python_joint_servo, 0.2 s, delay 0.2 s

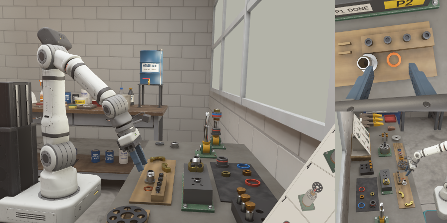R joints 21 -7 131 19 35 -39, 449 -107 96, 42 3 -90, 7 -100 0, 56. Torso joints 299. Base. Camera 679 -957 397, -16 98 -13, 99 17 2
arm.servo_j([0.370, -0.128, 2.286, 0.328, 0.608, -0.675])
arm.gripper.move(0.056)
torso.move(0.299)
base.move(0.000, 0.000, 0.000)

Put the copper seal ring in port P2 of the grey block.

arm.servo_j([0.370, -0.136, 2.274, 0.319, 0.626, -0.664])
torso.move(0.277)
